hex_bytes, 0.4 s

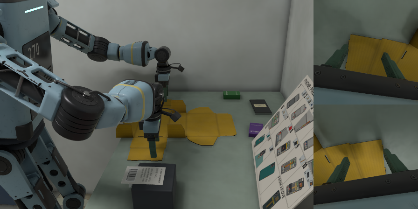R -40 541 859, 2 100 9, -11 9 -99, 80. L 9 539 1305, 0 100 -8, -10 -8 -99, 80. Base. Camera 577, -3 41 91, 100 6 0

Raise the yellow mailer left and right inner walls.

6B686C7E280080080044E6A97A37E280080080046C800800800
